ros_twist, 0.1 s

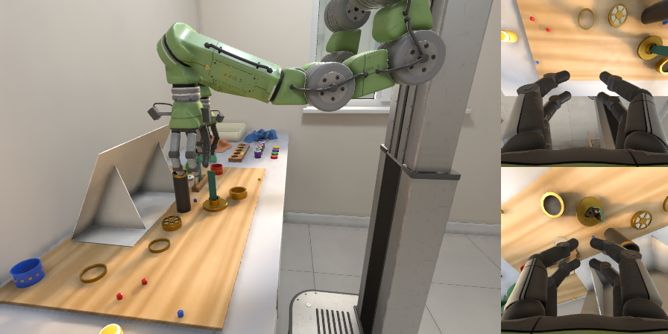R 538 -22 995, 0 1 -100, 42 91 1, 16, tips 18 -16 146, 18 16 146, -18 15 146, -18 -15 146. L 467 266 1050, 0 0 -100, -2 -100 0, 43, tips 19 30 146, 18 -30 147, -18 -30 147, -18 30 146. Base. Camera 241 830 1260, 15 -93 -34, -99 -15 -2

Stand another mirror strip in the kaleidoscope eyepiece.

right_twist: {linear: {x: 0.084, y: -0.214, z: 0.180}, angular: {x: -0.03, y: 0.01, z: -1.70}}
right_gripper: {position: 0.016}
right_thumb: {thumb_x: 0.000, thumb_y: 0.000, thumb_z: 0.000}
right_index: {index_x: 0.000, index_y: 0.000, index_z: 0.000}
right_middle: {middle_x: 0.000, middle_y: 0.000, middle_z: 0.000}
right_ring: {ring_x: 0.000, ring_y: 0.000, ring_z: 0.000}
left_twist: {linear: {x: 0.002, y: -0.004, z: 0.000}, angular: {x: 0.00, y: 0.00, z: 0.00}}
left_gripper: {position: 0.044}
left_thumb: {thumb_x: 0.000, thumb_y: 0.000, thumb_z: 0.000}
left_index: {index_x: 0.000, index_y: 0.000, index_z: 0.000}
left_middle: {middle_x: 0.000, middle_y: 0.000, middle_z: 0.000}
left_ring: {ring_x: 0.000, ring_y: 0.000, ring_z: 0.000}
cmd_vel: {linear: {x: 0.000, y: 0.000}, angular: {z: 0.00}}
